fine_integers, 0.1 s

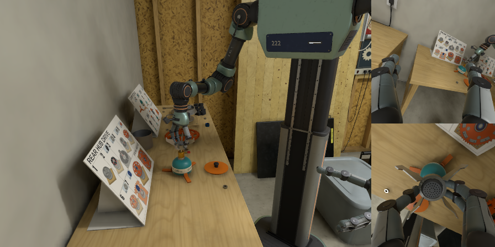R 405 -346 148, 8 0 -100, -16 -99 -1, 45, tips 0 -34 145, 12 29 146, -12 28 146. L 473 255 212, 58 -81 -7, -74 -56 38, 126, tips 0 75 145, 12 -74 147, -12 -74 147. Base. Camera 1047 333 598, -66 -66 -36, -69 72 -5
40452,-34575,14802,-31248,2562,-1220,4531,0,-3367,14488,1151,2931,14634,-1151,2817,14618,47311,25479,21198,17591,-5052,13351,12610,0,7515,14544,1152,-7409,14653,-1152,-7409,14653,0,0,0

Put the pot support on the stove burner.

40540,-34552,14531,-31244,2565,-1223,3085,0,-1059,13839,1152,975,14124,-1152,966,14120,47320,25471,21190,17587,-5059,13359,12610,0,7516,14544,1152,-7410,14652,-1151,-7410,14652,11,-1,1
